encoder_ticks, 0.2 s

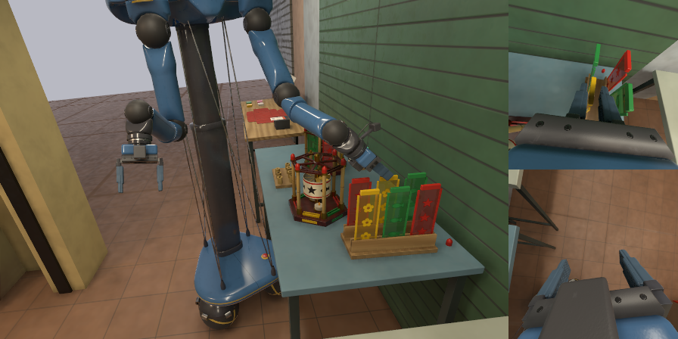R joints 32 -6 129 0 -92 -24, 424 -427 1087, 44 -27 -85, -18 -96 22, 94. L joints -10 37 48 -47 -72 -100, 716 261 1018, 37 64 -67, 87 -50 0, 24. Torso joints 835. Base. Camera 1218 -481 1447, -80 43 -42, 51 86 -9
2407,1983,3515,2048,1004,1771,94,1934,2472,2593,1514,1228,914,24,835,0,0,2048

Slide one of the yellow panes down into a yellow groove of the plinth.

2408,1983,3515,2048,1004,1771,94,1944,2487,2545,1504,1258,932,24,835,0,0,2048
